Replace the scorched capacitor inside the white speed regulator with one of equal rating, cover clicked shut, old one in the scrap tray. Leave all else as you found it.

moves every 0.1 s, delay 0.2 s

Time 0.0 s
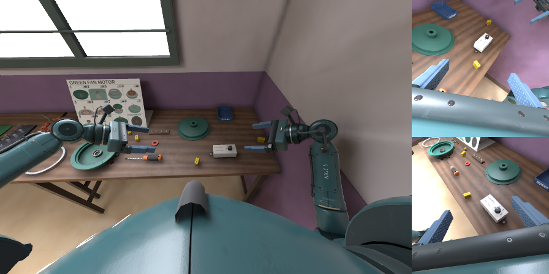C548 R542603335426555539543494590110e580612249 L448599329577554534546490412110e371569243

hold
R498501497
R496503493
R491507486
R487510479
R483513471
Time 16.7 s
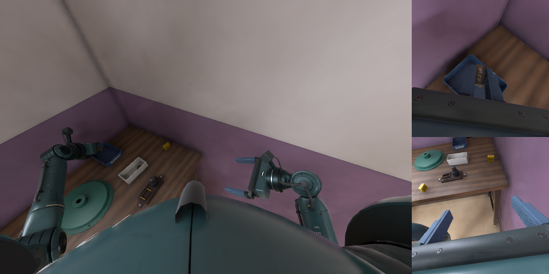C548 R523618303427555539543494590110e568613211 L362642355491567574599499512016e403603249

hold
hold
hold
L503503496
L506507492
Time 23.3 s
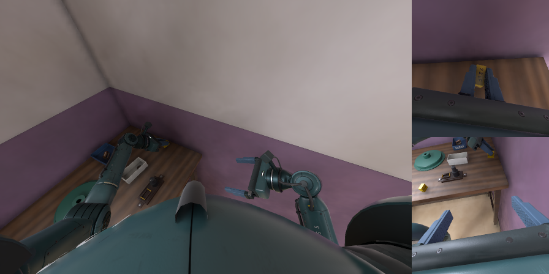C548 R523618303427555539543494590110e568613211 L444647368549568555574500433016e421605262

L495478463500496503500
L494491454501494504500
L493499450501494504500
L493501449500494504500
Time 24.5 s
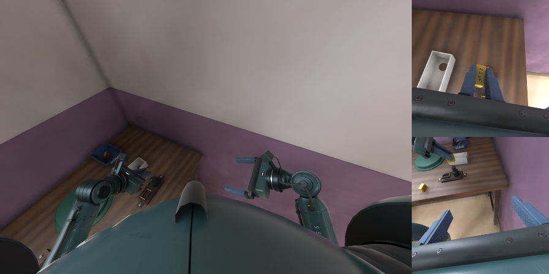C548 R523618303426555539543494590110e568613211 L434637310521572566587516454016e417609200

L499520480500497502500e520494477
L502523492
L502521498
L501515500
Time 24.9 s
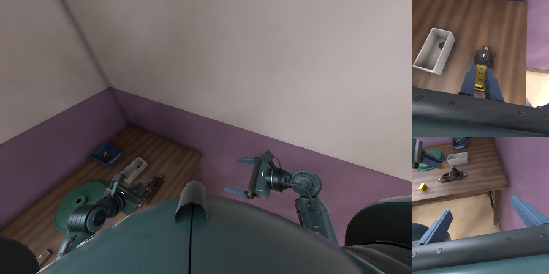C548 R523618303427555539543494590110e568613211 L434645301516573567589519458016e426606189

L501508500
hold
L500500500
hold
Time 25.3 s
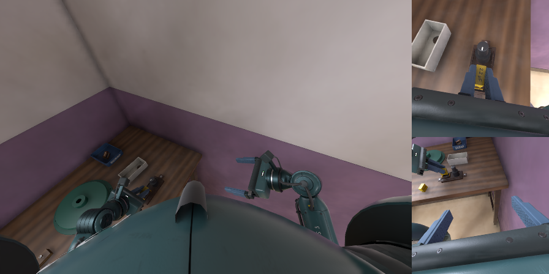C548 R523618303427555539543494590110e568613211 L434649300516573567589519458016e427606189

hold
L500502500499500500500
L500504500
L500505500
L500505500
L501504501
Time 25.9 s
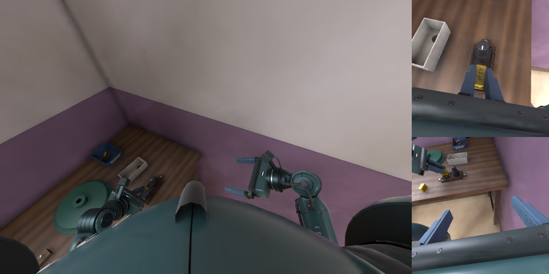C548 R523618303427555539543494590110e568613211 L434650300516574566589519458016e427607189

L503503501
L502503500500500497500
L500503500500500493500
L498504500500500490500
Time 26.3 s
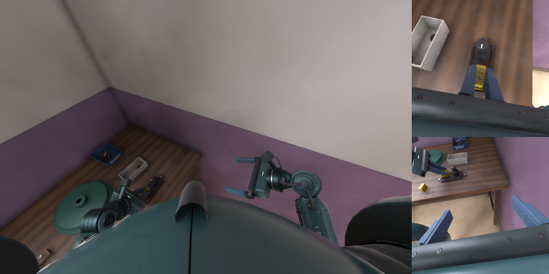C548 R523618303427555539543494590110e568613211 L434652301517573566589517458016e427607189

L498504500501500490500
L498504500501500490500
L498504500500500491500e484495501
L498503500500500494500e487496501
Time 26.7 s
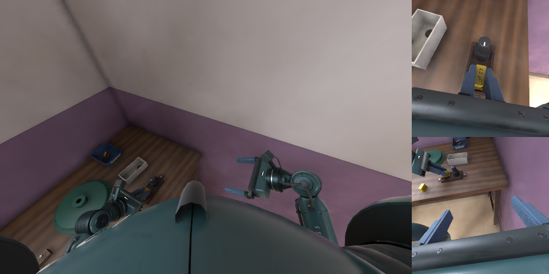C548 R523618303427555539543494590110e568613211 L433653301527569567591505458016e421605189

hold
L500500500500500499500
hold
hold
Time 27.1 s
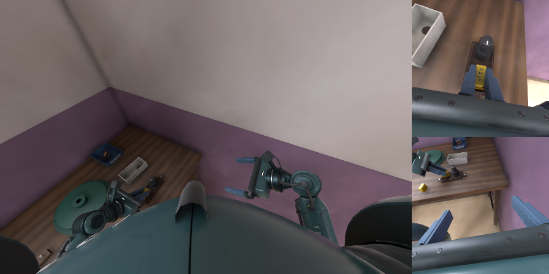C548 R523618303427555539543494590110e568613211 L433654301531568567591500458016e418604190

L500501500500500500519
hold
hold
L500499500
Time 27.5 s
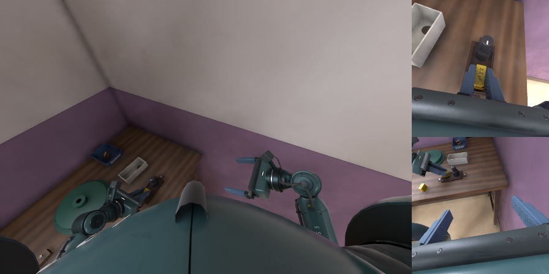C548 R523618303427555539543494590110e568613211 L433654301531568567591499458027e418604190

hold
hold
L500497500500500500505
L500490500
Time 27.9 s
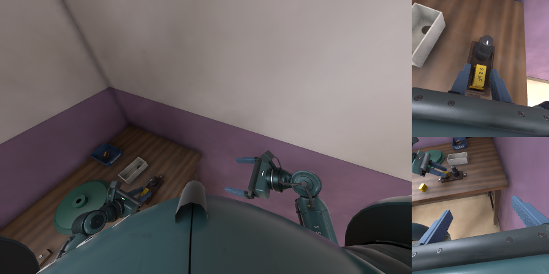C548 R523618303427555539543494590110e568613211 L433654301531568567591499458035e418604190

L496481503501500500516
L490475508501501500500
L481478517502502499516
L473489524504503498500
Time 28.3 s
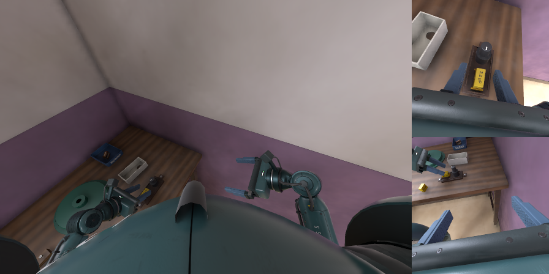C548 R523618303426555539543494590110e568613211 L431647302532567567591500457055e416604190

L467497529505504497511
L465500530505504497500
L465499529505504498510
L467500527505504498500
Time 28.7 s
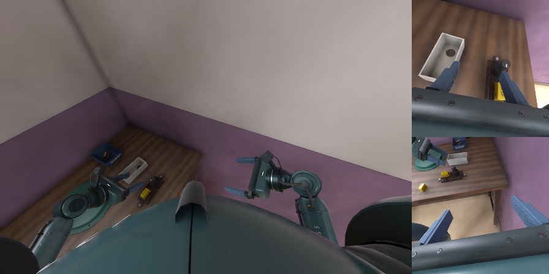C548 R523618303427555539543494590110e568613211 L418644313538561569588499453075e404603201

L473500523504503498504
L481500516503502499500
L489500509
hold
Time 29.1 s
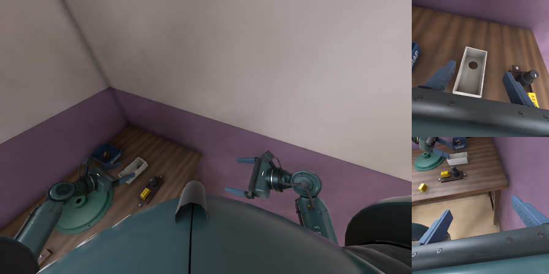C548 R523618303427555539543494590110e568613211 L407644323543556571585500448088e399603211

hold
hold
hold
L502505503500500500497
L504510507500500500493
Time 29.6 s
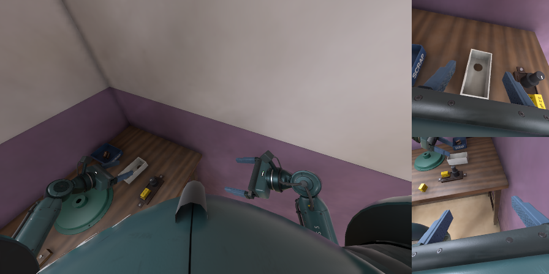C548 R523618303427555539543494590110e568613211 L406644324543556571585500448088e399603212

L506516510
L506519511500500500493
L505520510
L504519508500499500496
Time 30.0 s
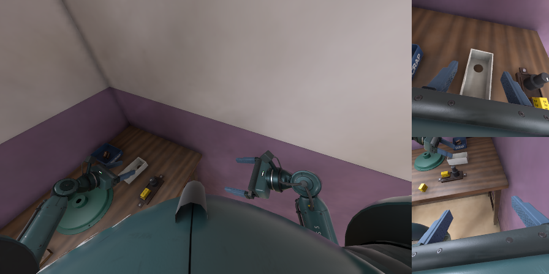C548 R523618303427555539543494590110e568613211 L408649327543556571585500448076e401606217

L504516505
L503512504
L501507503
hold
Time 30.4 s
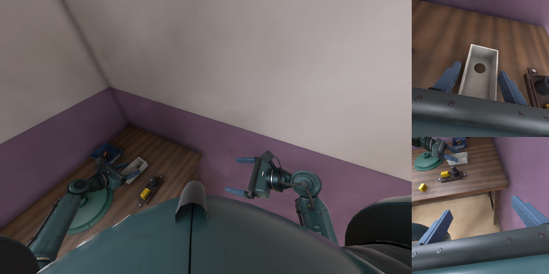C548 R523618303427555539543494590110e568613211 L410656330543556571586500448070e405608221

L500500500
L500500499500500500460
L500500500500500500460
L500500500500500500460
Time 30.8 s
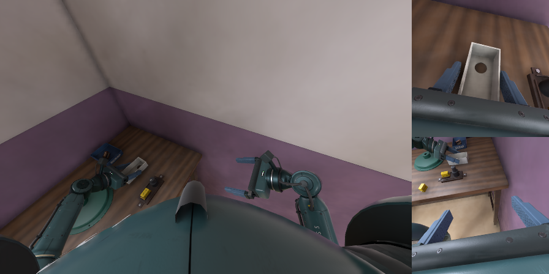C548 R523618303427555539543494590110e568613211 L410657331543556571586500448070e405608221

L500500500500500500460
L500500500500500500490
L500500500500500500490
L500500500500500500490
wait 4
L500493500499502503500
L500485499499505506500
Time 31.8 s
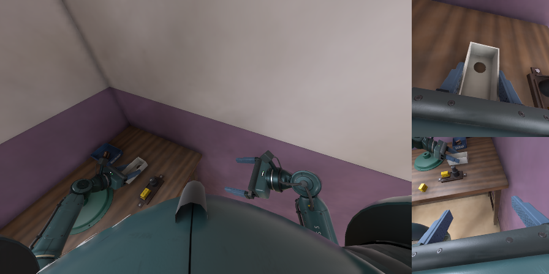C548 R523618303427555539543494590110e568613211 L410657331543556571586500449057e405608221

L501479497498508510500
L502478494498511514500
L502482492497515518500
L501488491496517521500
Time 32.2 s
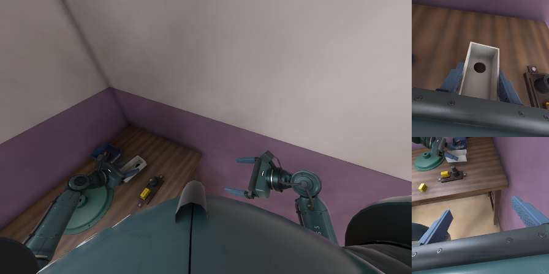C548 R523618303427555539543494590110e568613211 L410651330542562566581508441057e398604220

L501490491496518523500
L501491490496519524500
L501492489496519523500
L500494488496518523500
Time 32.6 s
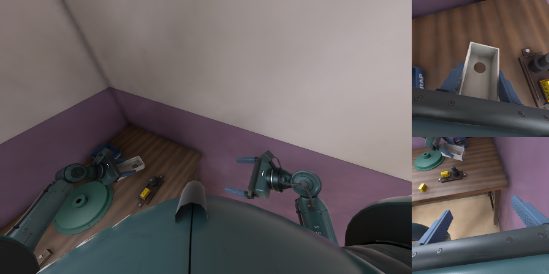C548 R523618303427555539543494590110e568613211 L411645326534578553557527423057e389597223

L500496489496518523500
L500498489496518524500
L500499490496519524500
L499500490496519523500
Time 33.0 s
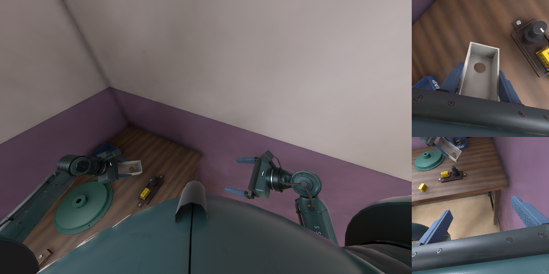C548 R523618303427555539543494590110e568613211 L411643322517590540523536410057e384592226

L499501491496518523500e495492513
L499501491496518523500
L499501491496518523500
L499502491496518523500
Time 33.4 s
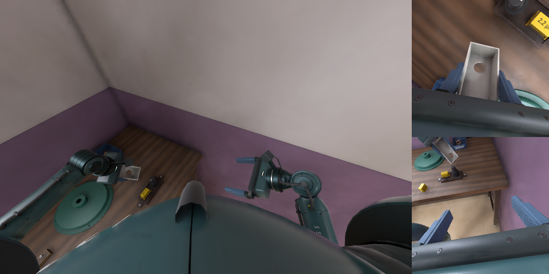C548 R523618303427555539543493590110e568613211 L411643318495594533485532406057e382589231

L499502492496518523500
L499502492496517522500
L500503493497514519500
L500505495498512515500
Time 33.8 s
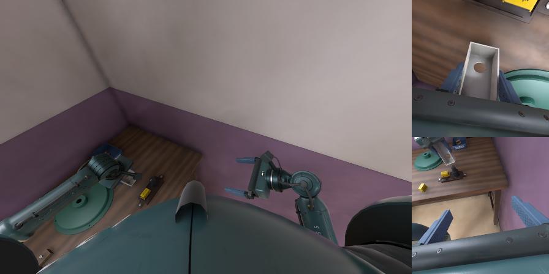C548 R523618303427555539543494590110e568613211 L410644314471590532452515414057e383590235

L500511497498508511500
L499515499499505507500
L500513500
L500509500
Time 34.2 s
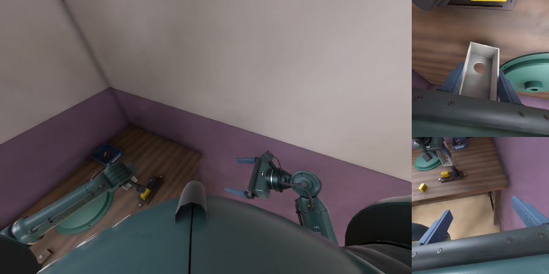C548 R523618303427555539543494590110e568613211 L410647312458584534438501422057e385592236

L500505500
L500504499499500500500
hold
hold
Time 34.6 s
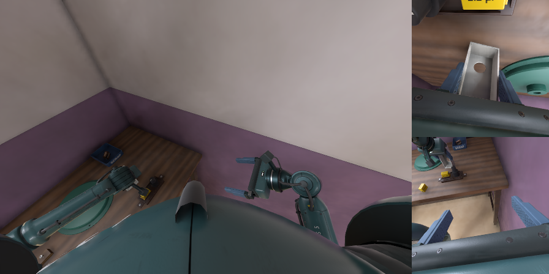C548 R523618303426555539543493590110e567613211 L410650312457583536437501423057e385592236

L500500500500500500500
hold
hold
hold
L499501500500500500523
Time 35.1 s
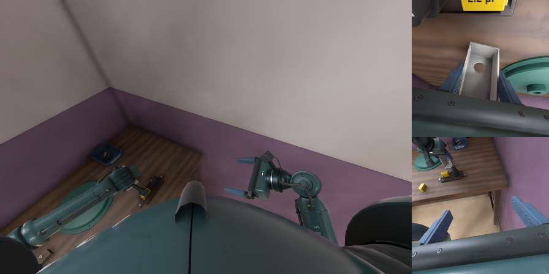C548 R523618303427555539543494590110e568613211 L410649312457583536436500423057e385592236

hold
hold
hold
hold
